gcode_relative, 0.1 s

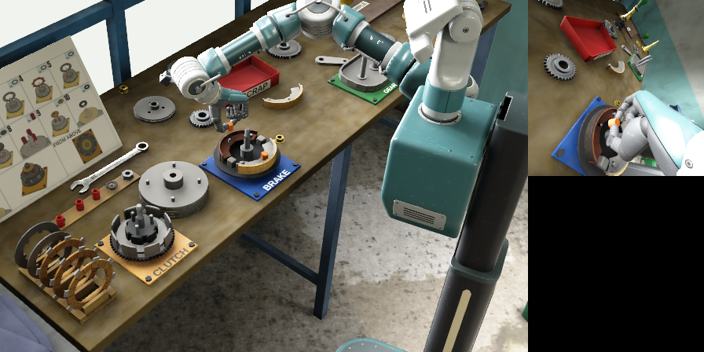R 545 -108 944, -25 4 -97, -18 -98 1, 3, tips 19 34 106, 18 60 109, 6 45 63, -10 43 56, -22 42 51. Base. Camera -75 1145 2044, 29 -69 -67, -91 -42 3

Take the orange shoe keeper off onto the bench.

G91 G1 X-9.6 Y-13.8 Z4.9 A0.0 B0.0 C0.0 S0.0
M100 (thumb) -0.3 -4.0 2.5
M100 (index) -0.4 3.5 2.5
